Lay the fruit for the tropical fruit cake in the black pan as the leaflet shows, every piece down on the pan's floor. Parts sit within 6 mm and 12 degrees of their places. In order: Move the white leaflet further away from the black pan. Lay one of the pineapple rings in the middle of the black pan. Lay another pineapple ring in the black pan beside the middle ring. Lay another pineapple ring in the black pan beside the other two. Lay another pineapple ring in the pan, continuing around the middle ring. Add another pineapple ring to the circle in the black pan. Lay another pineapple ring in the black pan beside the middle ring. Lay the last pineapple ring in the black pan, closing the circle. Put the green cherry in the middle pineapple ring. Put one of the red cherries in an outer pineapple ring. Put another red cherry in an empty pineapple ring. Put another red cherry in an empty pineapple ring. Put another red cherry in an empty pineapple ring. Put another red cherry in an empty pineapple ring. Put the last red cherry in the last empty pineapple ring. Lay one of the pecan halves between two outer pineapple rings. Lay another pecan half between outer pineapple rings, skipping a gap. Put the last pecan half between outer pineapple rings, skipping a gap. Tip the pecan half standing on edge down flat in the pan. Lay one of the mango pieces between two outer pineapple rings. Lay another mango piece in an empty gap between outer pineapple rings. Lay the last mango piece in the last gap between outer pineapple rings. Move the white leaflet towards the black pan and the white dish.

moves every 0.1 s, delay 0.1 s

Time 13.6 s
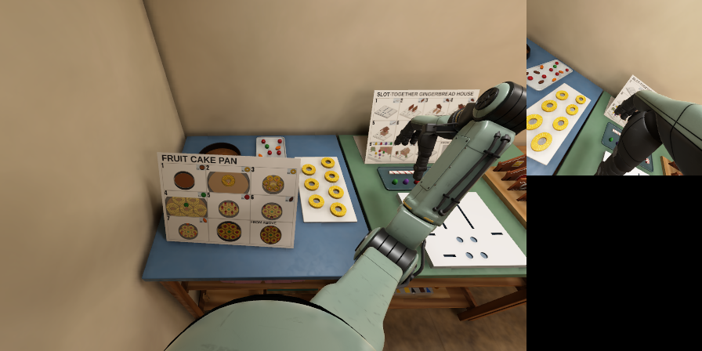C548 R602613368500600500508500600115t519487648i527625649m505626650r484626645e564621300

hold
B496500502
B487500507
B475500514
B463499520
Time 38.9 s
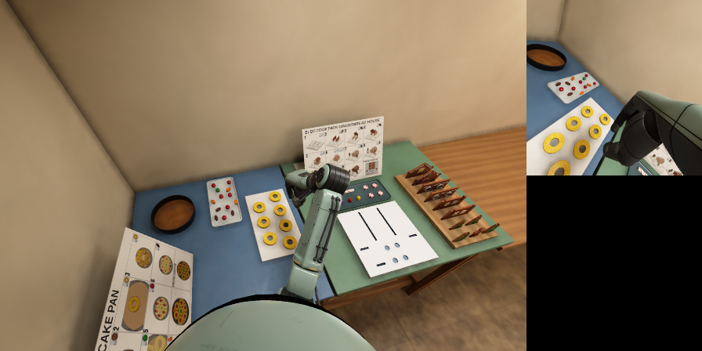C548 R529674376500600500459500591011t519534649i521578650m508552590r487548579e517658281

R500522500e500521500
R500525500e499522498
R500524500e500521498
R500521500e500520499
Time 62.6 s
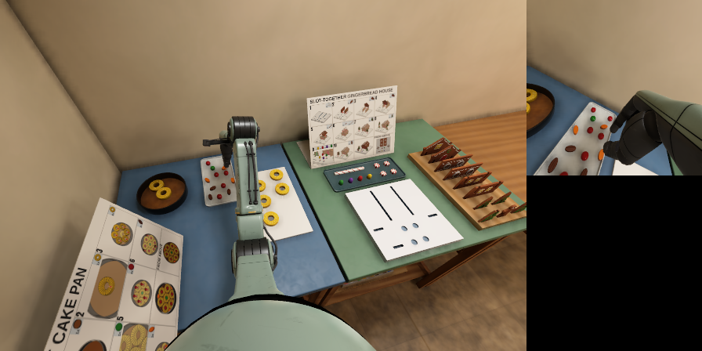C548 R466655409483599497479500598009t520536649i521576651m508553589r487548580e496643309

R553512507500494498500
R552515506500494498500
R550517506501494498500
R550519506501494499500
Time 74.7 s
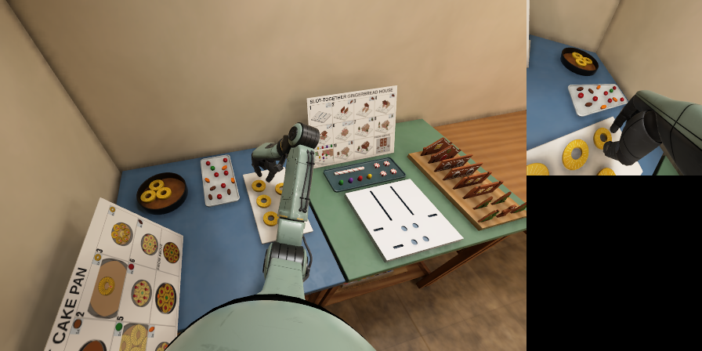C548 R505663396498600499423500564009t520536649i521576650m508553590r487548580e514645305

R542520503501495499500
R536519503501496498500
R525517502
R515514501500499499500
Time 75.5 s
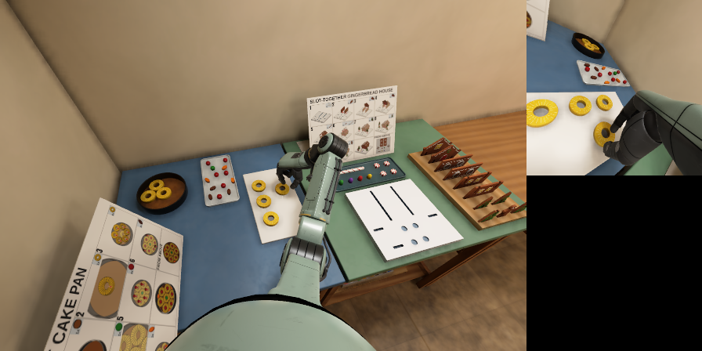C548 R525675397500600499419500558009t520536649i521576650m508553590r487548580e525642306

hold
R499505500t500499500i500502500
R499510500
R499512500500499500500
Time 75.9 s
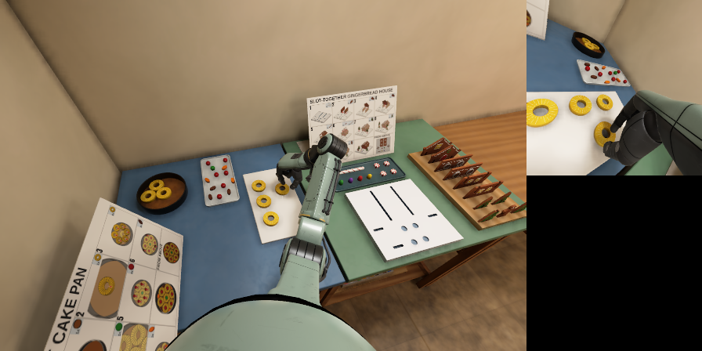C548 R525677397500600500419500559010t519535649i521577650m508553590r487548580e524642306

R500512500t500499500
R500512500
R500511500
R500510499
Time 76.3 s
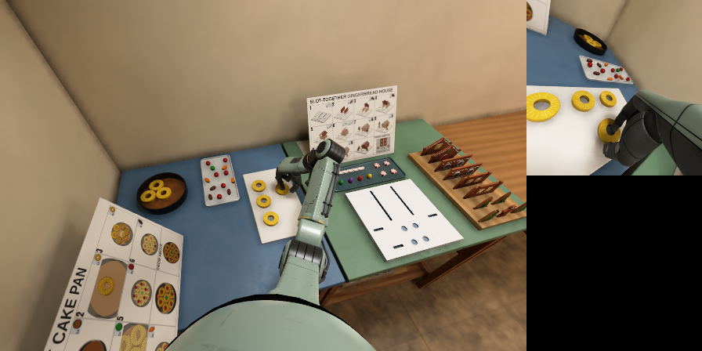C548 R525682397500600499418500558012t519534649i521578650m508553590r487548580e524643305

R500507500
R500503500
R500502500i499501500
hold
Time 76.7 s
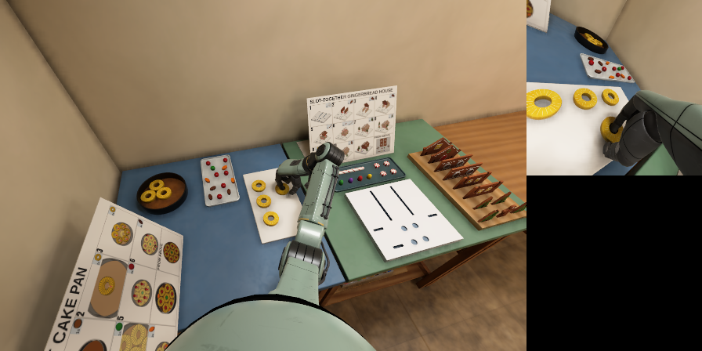C548 R525684397500600500418500558011t519534649i521577650m508553590r487548580e524643305

hold
Rt500504500i500497500
Rt500506500i500496500
Ri500495500
Rt500506500i500494500
Rt500505500i501494500
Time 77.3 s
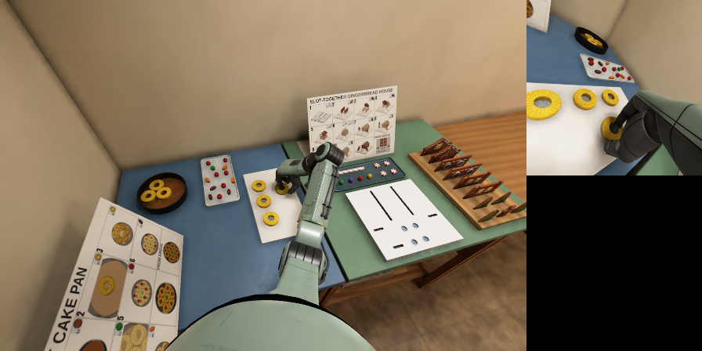C548 R525684397500600500418500558005t519540649i521575651m508553590r487548580e524643305

Rt500505500i501493500
Rt500503499i501494498
Rt501507497i502489496m500500497r500501498
Rt501512495i502485494m500499496r500500496
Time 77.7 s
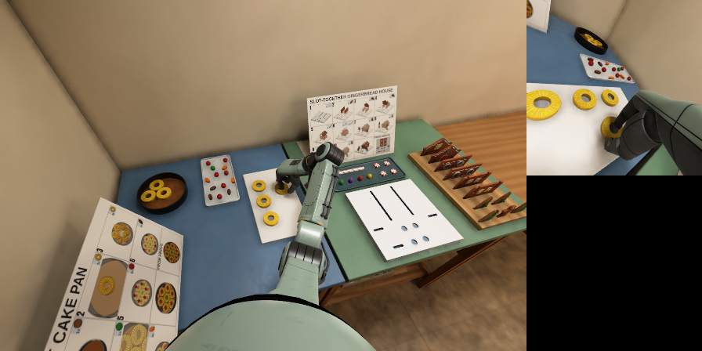C548 R525684397500600500418500558002t519542649i521574651m508553590r487548580e524643305

Rt501512496i502485495
R501498499m500500496r500500496
R501492499m500500496r500500497
R497485500500499500500m500500496r500500497
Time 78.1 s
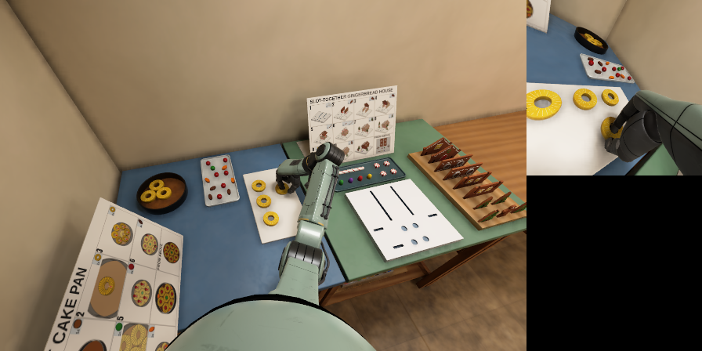C548 R525684397500600500418500558000t520543648i521572650m508552585r487548575e524643304

R489481499500498500500m500500496r500501497
R477483497500496500500
R465488496500495500500m500500496r500501497
R456493495500494500500
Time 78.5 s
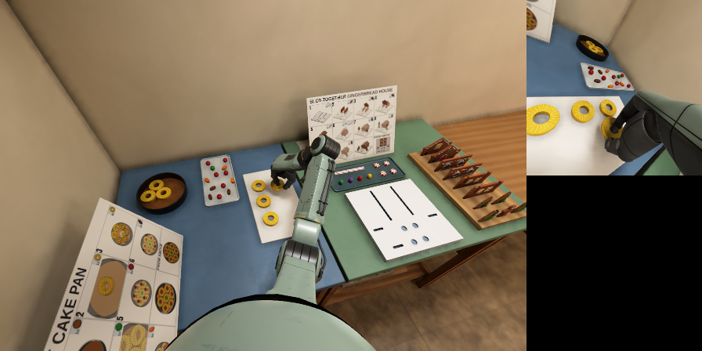C548 R517676396500600500416500554001t520543648i521572650m508552580r487549571e522643305

R451496493500494500500m500501497r500501497
R448497492499494500500
R446497493499494501500
R447497494500494501500m500501499r499501499
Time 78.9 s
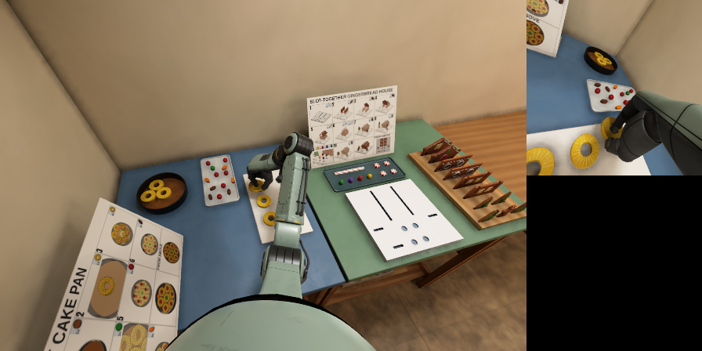C548 R495674393501600500411501546001t520543648i521572650m508553577r487550568e513646304

R447498493500494500500
R447498493500494500500
R446498493500494501500
R446497493500494501500
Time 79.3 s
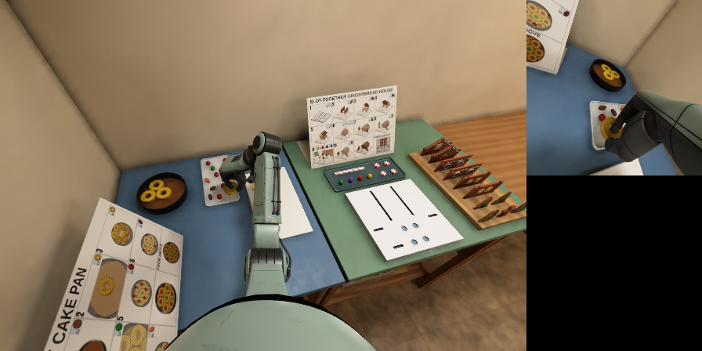C548 R472673390501600500407501538001t520543648i521572650m508554576r486551567e502647304

R446497493500493501500
R447497493500493501500
R447498493500494501500
R447497493500494501500
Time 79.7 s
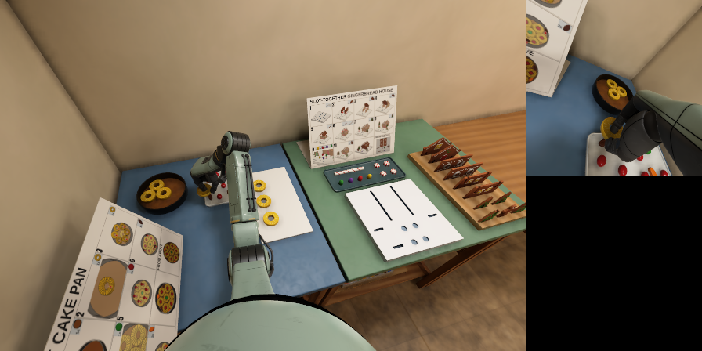C548 R447672387501600499404501528001t520543648i521572650m508554576r486551567e492646305

R447497493500493501500
R447498493501493501500
R447499493501494500500
R449500493500494500500
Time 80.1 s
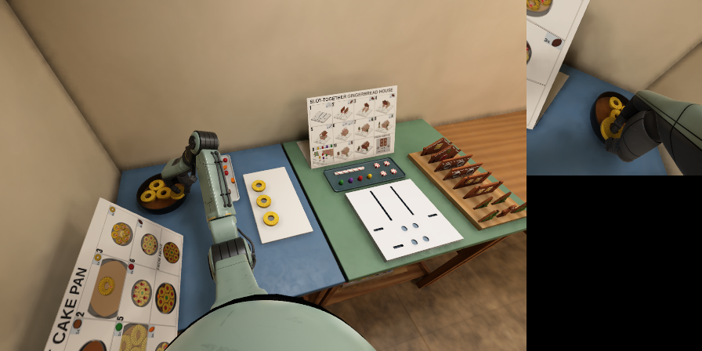C548 R423672384501600500402501518001t520543648i521572650m508554576r486551567e481642307

R454501494500494501500
R464505496500496501500
R477509497501497501500
R488508498
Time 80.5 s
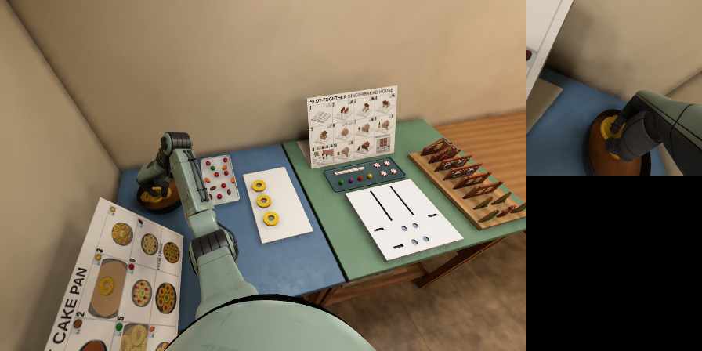C548 R405673382501600499401501510001t520543648i521572650m508554576r486551567e471637309

R496503499
hold
hold
hold
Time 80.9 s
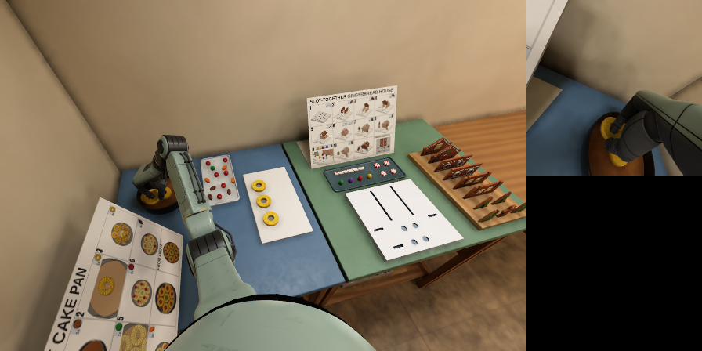C548 R403675382500600500400500510001t520543648i521572650m508554576r486551567e469637308

hold
R502504499
R503508498
R502509499
R501509499
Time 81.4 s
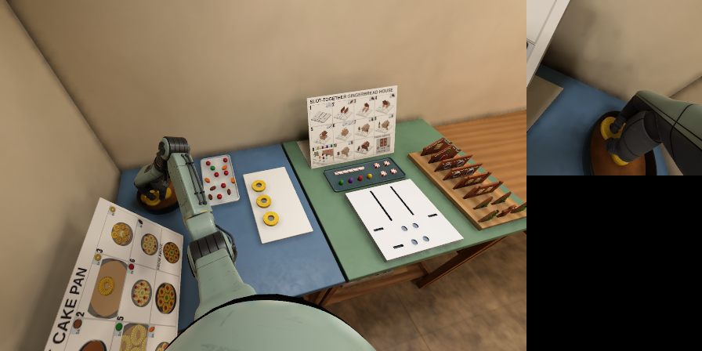C548 R403676381500600500400500510001t520543648i521572650m508554576r486551567e470638308

R500511498
R500512497
R500511498
R500510500
